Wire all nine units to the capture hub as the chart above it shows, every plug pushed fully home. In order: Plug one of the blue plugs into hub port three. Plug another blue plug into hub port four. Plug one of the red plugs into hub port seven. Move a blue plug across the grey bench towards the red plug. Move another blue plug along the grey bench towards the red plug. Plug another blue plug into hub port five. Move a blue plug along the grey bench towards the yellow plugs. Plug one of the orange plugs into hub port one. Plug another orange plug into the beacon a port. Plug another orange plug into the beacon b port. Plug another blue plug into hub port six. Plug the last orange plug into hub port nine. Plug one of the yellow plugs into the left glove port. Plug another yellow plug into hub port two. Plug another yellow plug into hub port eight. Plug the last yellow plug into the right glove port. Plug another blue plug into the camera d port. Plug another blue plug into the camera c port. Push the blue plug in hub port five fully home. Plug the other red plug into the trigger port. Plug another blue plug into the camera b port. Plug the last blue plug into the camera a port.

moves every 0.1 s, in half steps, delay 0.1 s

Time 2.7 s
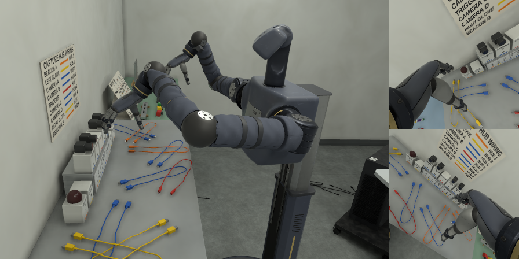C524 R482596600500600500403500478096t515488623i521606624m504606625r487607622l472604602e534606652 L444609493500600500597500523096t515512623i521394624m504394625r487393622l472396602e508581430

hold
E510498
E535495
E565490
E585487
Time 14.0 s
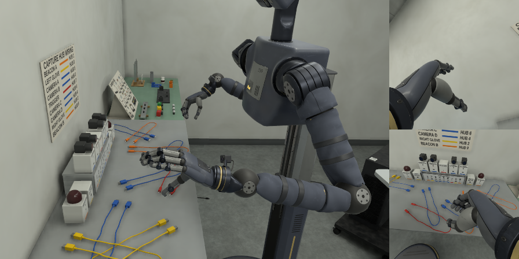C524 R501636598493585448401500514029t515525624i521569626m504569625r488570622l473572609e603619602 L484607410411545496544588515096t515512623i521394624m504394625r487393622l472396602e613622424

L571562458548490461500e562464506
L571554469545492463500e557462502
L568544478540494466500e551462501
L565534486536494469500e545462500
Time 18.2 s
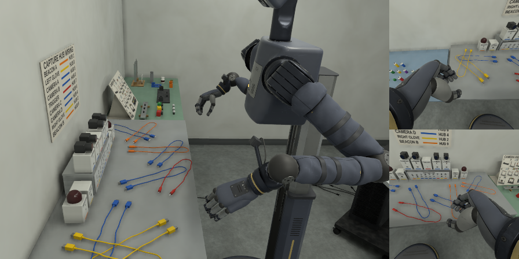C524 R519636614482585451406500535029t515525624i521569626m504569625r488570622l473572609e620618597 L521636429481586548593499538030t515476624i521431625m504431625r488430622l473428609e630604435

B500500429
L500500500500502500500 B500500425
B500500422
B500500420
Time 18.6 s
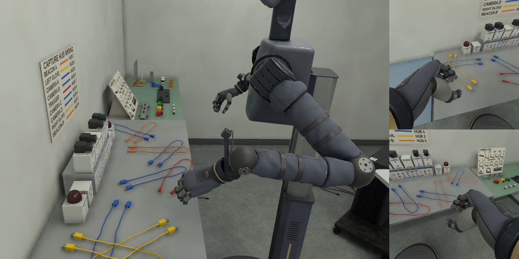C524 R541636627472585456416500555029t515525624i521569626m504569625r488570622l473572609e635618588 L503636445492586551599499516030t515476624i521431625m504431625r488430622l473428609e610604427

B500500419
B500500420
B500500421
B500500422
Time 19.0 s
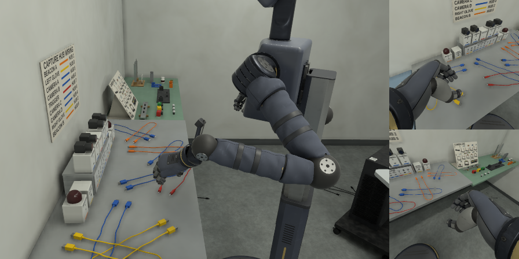C524 R568636635462585464432500574029t515525624i521569626m504569625r488570622l473572609e650618574 L486636468505586551600499491030t515476624i521431625m504431625r488430622l473428609e585604424

B500500424
B500500428
B500500432
B500500437
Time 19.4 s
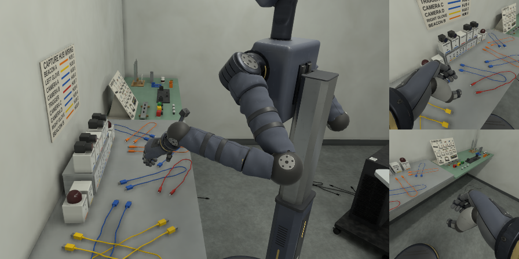C524 R595636636454585474451500587029t515525624i521569626m504569625r488570622l473572609e660618557 L476636493517586549595499468030t515476624i521431625m504431625r488430622l473428609e563604427

B500500443
B500500450
B500500457
B500500464
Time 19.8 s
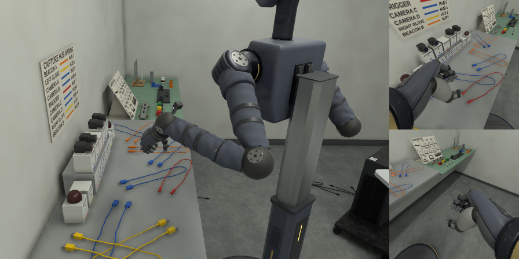C524 R615636632451585483468500595029t515525624i521569626m504569625r488570622l473572609e665618544 L473636513526586545587499451030t515476624i521431625m504431625r488430622l473428609e546604433

B500500471
B500500479
R497500500 B500500488
L499500497500498500500 B501500496
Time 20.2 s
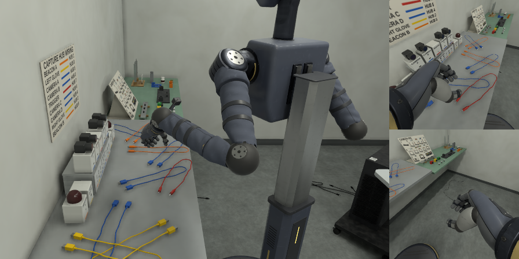C524 R625636629449585488477500597029t515525624i521569626m504569625r488570622l473572609e667618536 L473636524530586542582499443030t515476624i521431625m504431625r488430622l473428609e538604437

B508500499
B519500500
B532500500
B543500500
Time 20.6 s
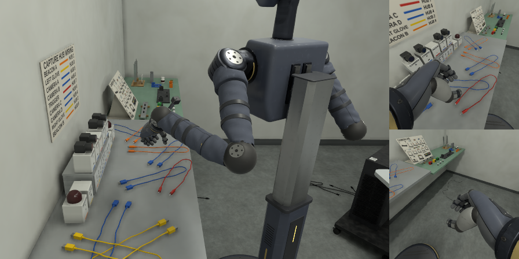C524 R625636631449585489478500597029t515525624i521569626m504569625r488570622l473572609e665618539 L471635527530585543582500443030t515476624i521431625m504431625r488430622l473428609e535604441

B551500499
B557500499
B561500499
B562500499
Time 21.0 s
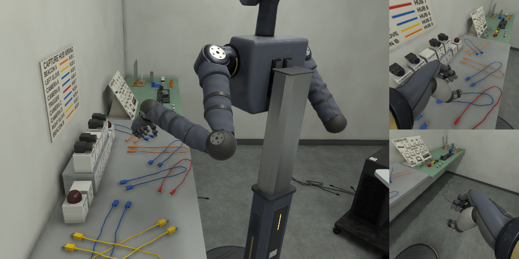C524 R612636650449585488478500598029t515525624i521569626m504569625r488570622l473572609e652618557 L458636547530586542582499443030t515476624i521431625m504431625r488430622l473428609e523604459

B559500499
B554500499
B546500499
B536500499
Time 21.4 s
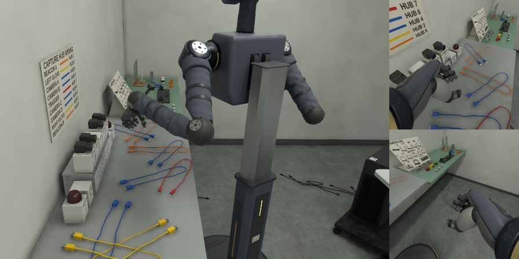C524 R597636672449585488478500598029t515525624i521569626m504569625r488570622l473572609e638618578 L443636569530586542582499443030t515476624i521431625m504431625r488430622l473428609e508604481

L504498493502500501500 B524500500
B512500500
B503500503
B499500512
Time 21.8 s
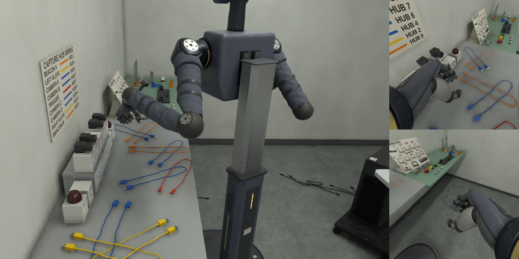C524 R591637682449585488478501598029t515525624i521569626m504569625r488570622l473572609e631618588 L436636579530586542582499443030t515476624i521431625m504431625r488430622l473428609e502604491

L502498497 B499500523
B500500533
R495500504 B500500542
L497500500 B500500551
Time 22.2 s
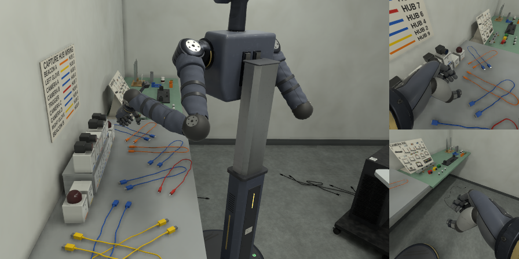C524 R585636683450585485472500596029t515525624i521569626m504569625r488570622l473572609e630618593 L437636571527586544585500448030t515476624i521431625m504431625r488430622l473428609e507604488

B500500559
B500500565
L503500497 B500500570
R499500501 B500500574
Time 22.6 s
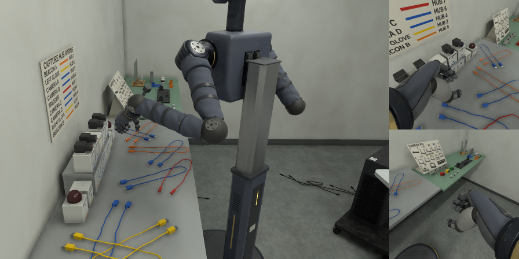C524 R565636688453585477456500590029t515525624i521569626m504569625r488570622l473572609e626619607 L440636551519586548593500464030t515476624i521431625m504431625r488430622l473428609e523604481

B500500577
B500500578
B500500577
B500500575
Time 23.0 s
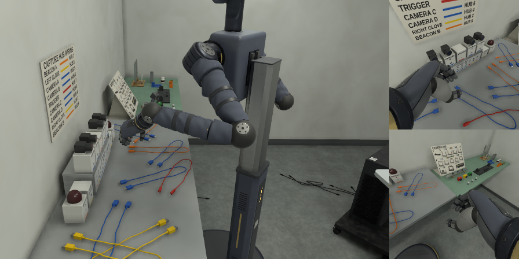C524 R537636688460585466436500577029t515525624i521569626m504569625r488570622l473572609e616619624 L448636525507586551599500487030t515476624i521431625m504431625r488430622l473428609e546604478

B500500572
B500500568
B500500562
B500500555
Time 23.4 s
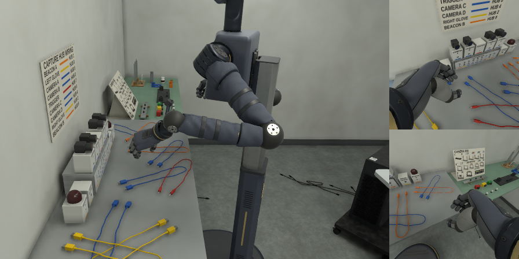C524 R513636682469585458420500560029t515525624i521569626m504569625r488570622l473572609e604619637 L462636503495585552600500509030t515476624i521431625m504431625r488430622l473428609e568604479

B500500546
R502500500 L498500500 B500500537
B500500528
B500500518
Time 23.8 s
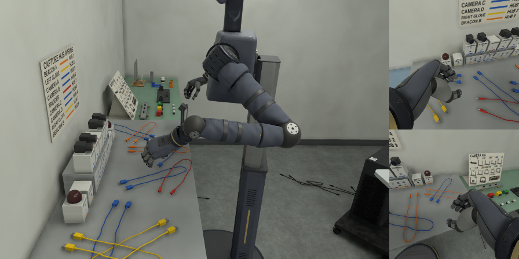C524 R497636675475585454412500548029t515525624i521569626m504569625r488570622l473572609e594619644 L474636491488585550597500524030t515476624i521431625m504431625r488430622l473428609e582604483

R502500502 L498500502 B500500508
hold
hold
hold
